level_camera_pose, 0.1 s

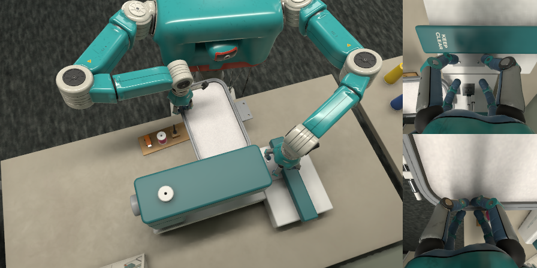R -52 954 496, -2 100 3, -43 2 -90, 17, tips 0 -11 122, 12 0 122, 0 20 122, -20 0 122. L 283 924 271, 0 100 0, 88 0 -47, 56, tips 0 35 123, 35 0 123, 0 -35 123, -35 0 123. Base. Camera 1066, 2 93 37, 100 -2 0
R487739374498600503457502410017t500500500i500500500m500500500r500500500 L571731318500600500588500453056t500500500i500500500m500500500r500500500 B500500500

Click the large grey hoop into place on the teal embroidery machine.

R490742375500600501453501412002t500525482i464501467m500463471r538502471 Li501500500
